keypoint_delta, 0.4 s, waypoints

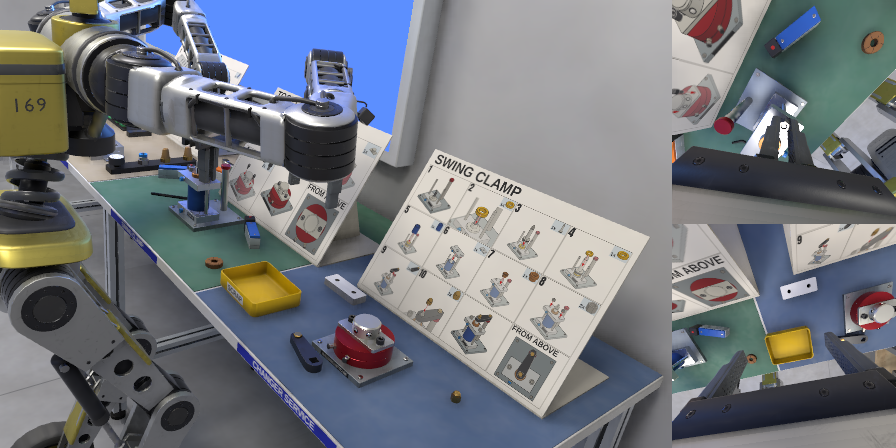R 4 371 1001, 0 100 0, 59 0 -81, 108. L -220 452 1229, 0 100 0, -53 0 -85, 12. Base. Camera 567, 5 40 92, 99 -12 0

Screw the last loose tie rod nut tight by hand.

R500500500 L501500499500500516496500488 B500500500
